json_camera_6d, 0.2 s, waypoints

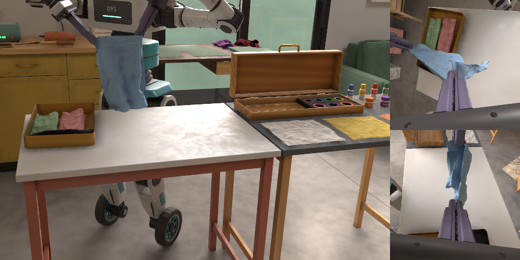R -375 -332 1641, 66 70 28, 3 35 -94, 2. L -202 -356 1650, -48 84 26, 70 19 69, 2. Base. Camera 618, 3 -94 -35
{"right": {"position": [-0.375, -0.332, 1.641], "rotation": [0.752, -0.624, -0.214, 0.026, 0.352, -0.936], "gripper": 0.002}, "left": {"position": [-0.202, -0.356, 1.650], "rotation": [-0.527, -0.512, 0.679, 0.699, 0.193, 0.689], "gripper": 0.002}, "base": [0.000, 0.000, 0.000]}

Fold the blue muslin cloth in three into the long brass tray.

{"right": {"position": [-0.380, -0.344, 1.640], "rotation": [0.780, -0.591, -0.204, 0.026, 0.356, -0.934], "gripper": 0.000}, "left": {"position": [-0.203, -0.344, 1.655], "rotation": [-0.431, -0.487, 0.760, 0.754, 0.268, 0.599], "gripper": 0.001}, "base": [0.000, 0.000, 0.000]}
